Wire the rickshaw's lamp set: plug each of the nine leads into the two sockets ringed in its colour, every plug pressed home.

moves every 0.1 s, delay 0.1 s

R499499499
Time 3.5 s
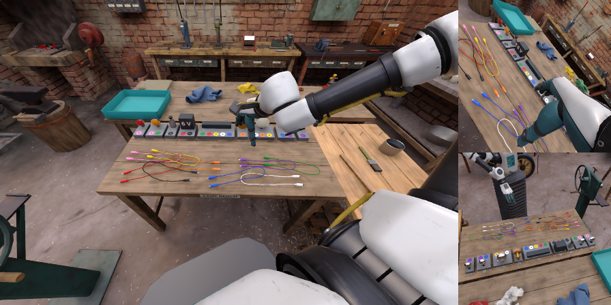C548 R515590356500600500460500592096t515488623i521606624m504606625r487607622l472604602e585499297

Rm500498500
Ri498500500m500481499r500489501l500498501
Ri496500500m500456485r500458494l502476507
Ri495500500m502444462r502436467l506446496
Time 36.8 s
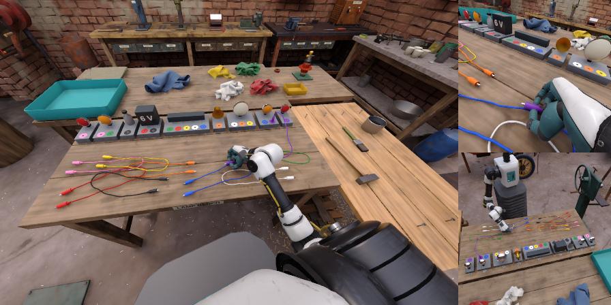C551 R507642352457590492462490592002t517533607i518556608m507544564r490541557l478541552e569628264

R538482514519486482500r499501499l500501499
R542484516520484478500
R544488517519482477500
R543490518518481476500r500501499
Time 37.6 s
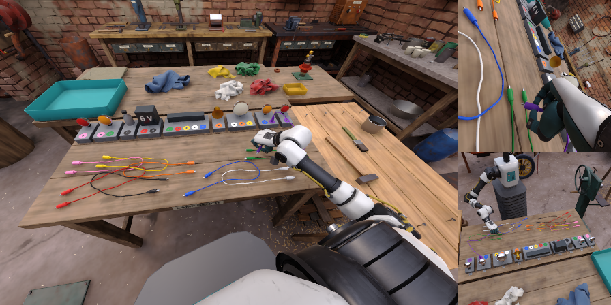C551 R542634367509595531418489556003t517533607i518557608m507545563r490543556l478542551e601603274

R545496522513479474500
R547496524512480474500
R550497527513480474500
R551497532514483477500
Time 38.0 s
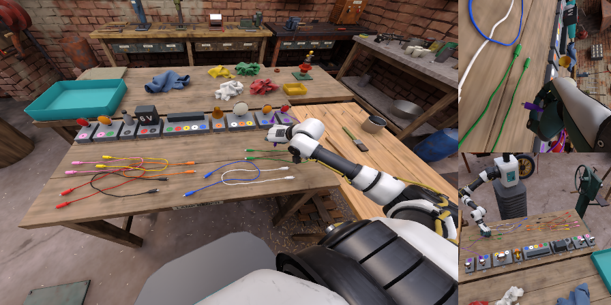C551 R564632379530577556405518526003t517533607i518557608m507545563r490543556l478542551e612581279

R551495539515487482500
R545494546517494490500
R538493552520499498500t501507496
R525494557521505506500t501508496i502491496
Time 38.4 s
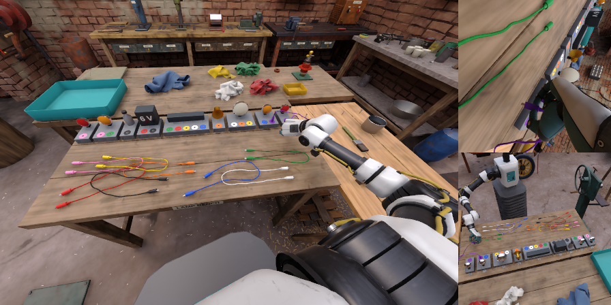C551 R584630399534556576406527522003t517533607i518557608m507545563r490543556l478542551e607587281

R514494559519509511500t501510495i502490495
R503497554514511513500t501511495i502489494
R499500546510511513500t501512494i502488493
R496503533505509511500t502513493i503487492
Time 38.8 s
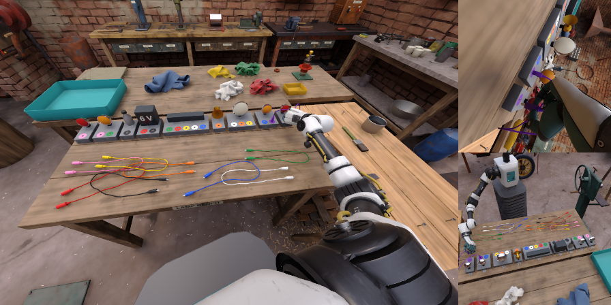C551 R588628419536546581407508537002t517533607i518556608m507545563r490543556l478542551e593599291

R496504522502507509500
R496502511501505506500
Rt501510495i502490494
Rt500507497i501493496
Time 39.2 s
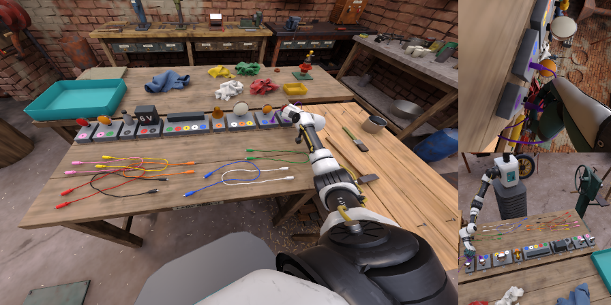C551 R588631428538548579411496545002t518534607i518556608m507545563r490543556l478542551e581601300

Rt500506497
hold
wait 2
R498497499
hold
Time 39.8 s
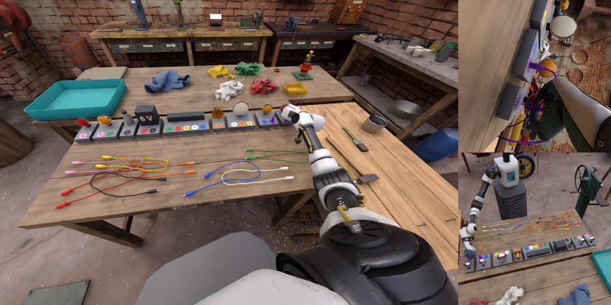C551 R588631428538548579411496545002t517533607i518557609m507545563r490543556l478542551e580601301

hold
hold
R499498498498499501500
R500499498497499502500
R500500498498499501500
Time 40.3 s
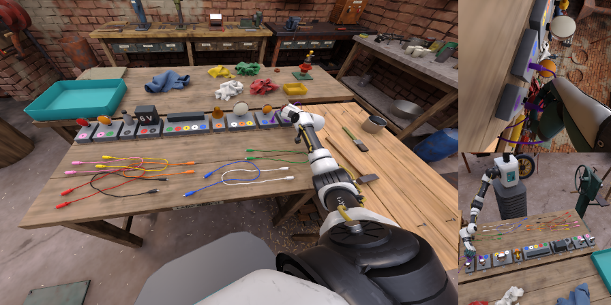C551 R587631428537549579410496544002t517533607i518557609m507545563r490543556l478542551e580600301

R500503498
R499503498
R499502498
R499503498
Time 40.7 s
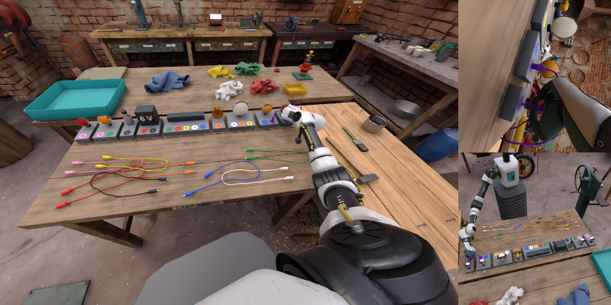C551 R587633428536550578410496544002t517533607i518557609m507545563r490543556l478542551e580600302

R500504497
Rt501507497i502492496
R500502498499500500500t501508496i502490495
Rt501510495i502489494
